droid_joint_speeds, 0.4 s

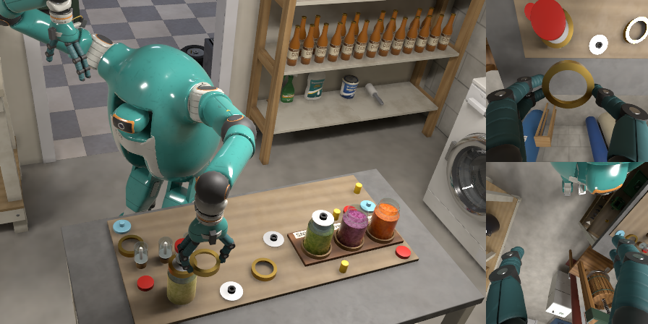R joints 129 60 -51 106 136 -115 3, 282 -115 397, 0 0 -100, 0 100 0, 126, tips 0 -75 146, 12 74 147, -12 74 147. L joints 117 79 -104 40 -68 99 126, 511 578 239, 1 -1 -100, -79 61 -1, 65, tips 0 43 145, 12 -39 146, -12 -38 146. Torso joints 463. Base. Camera 1250 1053 1259, -68 -38 -63, -55 83 10

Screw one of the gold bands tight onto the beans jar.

[0.00, 0.00, 0.00, 0.00, 0.00, 0.00, 0.00, 0.00, 0.000, 0.000, 0.000, 0.000, 0.000, 0.000, 0.000, 0.000, 0.000, 0.18, 0.55, -0.02, 0.52, -0.18, 0.08, 0.20, 0.60, 0.000, 0.000, 0.000, 0.000, 0.000, 0.000, 0.000, 0.000, 0.000, 0.000, 0.000, 0.000, 0.000]
